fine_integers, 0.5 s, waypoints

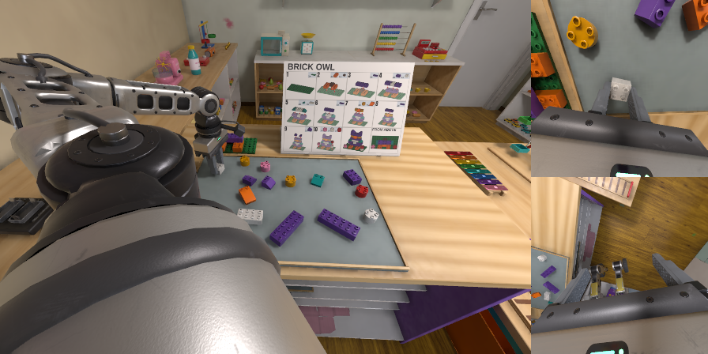R 495 -220 340, 0 0 -100, 0 -100 0, 110. L 201 587 28, 0 0 -100, -74 -67 0, 31. Base. Head 60 43. Camera 81 72 454, 36 63 -68, 87 -50 0
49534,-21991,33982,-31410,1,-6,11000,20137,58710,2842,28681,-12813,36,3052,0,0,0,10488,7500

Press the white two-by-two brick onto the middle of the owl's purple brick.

49573,-22030,33971,-31411,-1,-5,11000,23497,62546,7842,29206,-11533,-19,0,-1,0,-5,10484,7499
